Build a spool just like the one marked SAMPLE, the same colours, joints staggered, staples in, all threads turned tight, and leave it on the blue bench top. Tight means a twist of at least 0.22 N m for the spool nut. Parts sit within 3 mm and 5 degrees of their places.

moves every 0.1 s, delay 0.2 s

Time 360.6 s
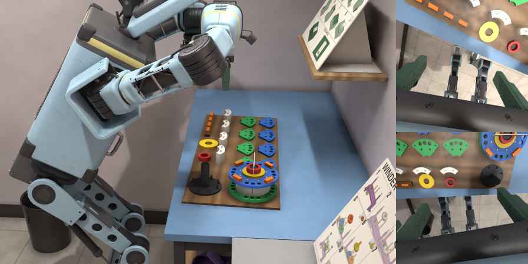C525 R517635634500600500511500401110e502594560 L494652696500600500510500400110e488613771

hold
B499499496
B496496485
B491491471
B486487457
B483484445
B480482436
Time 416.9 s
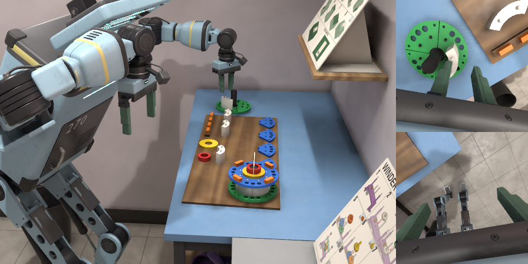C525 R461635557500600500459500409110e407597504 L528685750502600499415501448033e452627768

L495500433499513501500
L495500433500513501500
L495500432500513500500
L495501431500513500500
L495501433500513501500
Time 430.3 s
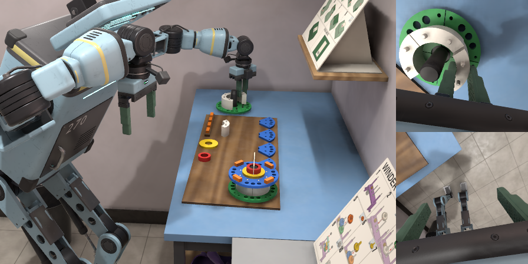C525 R461635557500600500459500409110e407597504 L547698773501600499582500557020e471633760

L500504500
L500503500
hold
hold
L500501500500500500510
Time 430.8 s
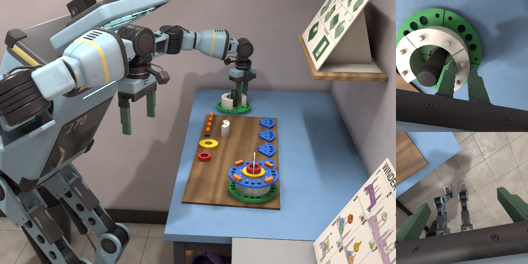C525 R461635557500600500459500409110e407597504 L547700773500600499582500557020e471633760

L500501500500500500504
L500500500
hold
L500498500
L500494500
L500488500
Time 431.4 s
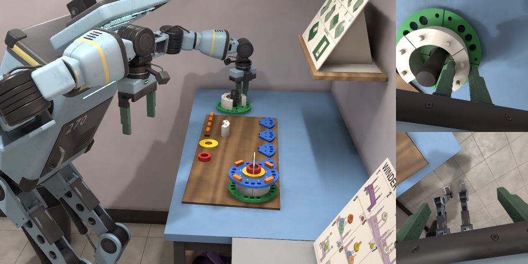C525 R461635557500600500459500409110e407597504 L547700773500600499582500557024e471633760

L500477500
L500470499
L500477499
L499489497
L497496488500503500500
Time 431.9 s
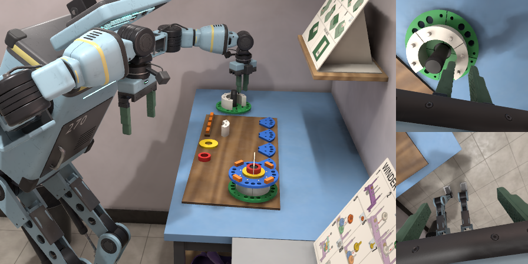C525 R461635557500600500459500409110e407597504 L547689773501600499582500557024e470632761

L494499477500507500509
L490500461500512500500
L486500447500516500500
L484500440500517501500
L483500438500518501500
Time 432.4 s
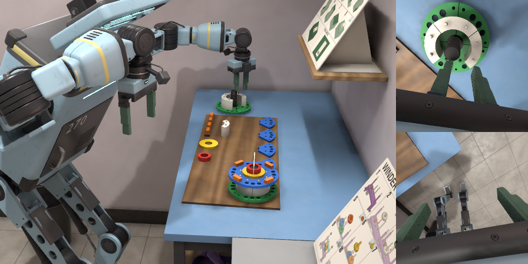C525 R461635557500600500459500409110e407597504 L543688759501600500589499545033e464630764

L483501437499519500500
L483501437499519500500
L483500436500518501500
L484501437500518501500
L486507444499516501500
